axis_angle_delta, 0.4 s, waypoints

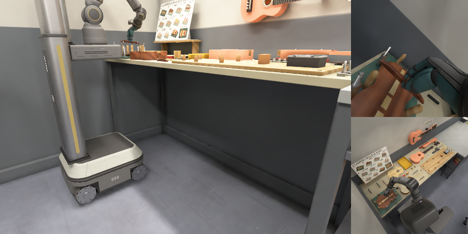R 370 171 921, -10 17 -98, 2 98 17, 4, tips 13 31 104, 18 48 105, 3 48 105. Base. Camera -372 -1310 877, 58 75 -32, 79 -62 -1

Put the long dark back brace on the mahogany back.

position: 0.5 9.1 -5.0; rotation: 0.27 -0.95 0.15 6.1; gripper: 0.1; thumb: 0.1 0.7 -0.2; index: -0.1 -0.6 -0.2; middle: 0.1 -0.3 -0.2
base: 0.0 0.0 0.0
